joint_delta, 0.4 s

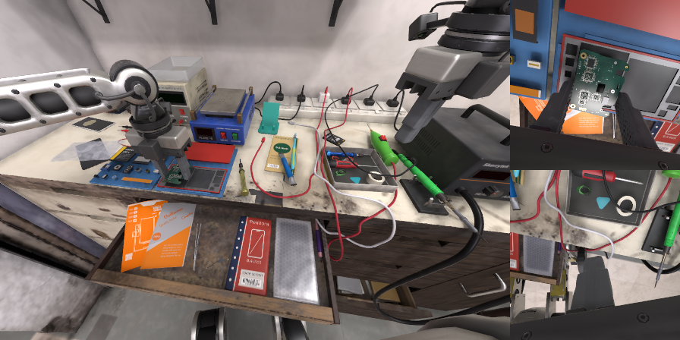R joints 139 70 -110 118 -64 105 39, 330 -300 271, 0 0 -100, 17 -98 0, 0. L joints 96 38 -94 100 -83 90 45, 442 146 124, -4 -1 -100, -27 -96 2, 49. Torso joints 228. Base. Head -8 45. Camera 121 -11 431, 70 -10 -71, -14 -99 0

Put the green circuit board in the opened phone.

R500500500500500500500501 L495497495497492496499498 B500500500
